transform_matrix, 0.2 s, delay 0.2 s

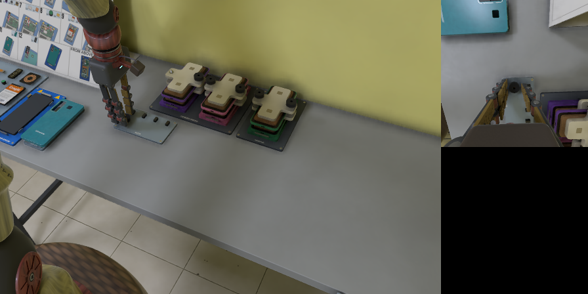R 527 320 36, 0 0 -100, 99 14 0, 34. Base. Camera 23 -338 744, 56 39 -73, 56 -83 -2
matrix: -0.143 0.990 -0.002 0.527 0.990 0.143 -0.001 0.320 0.000 -0.003 -1.000 0.036; gripper: 0.034
base: 0.000 0.000 0.000

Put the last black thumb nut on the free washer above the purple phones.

matrix: -0.143 0.990 -0.002 0.527 0.990 0.143 0.000 0.320 0.000 -0.002 -1.000 0.036; gripper: 0.022
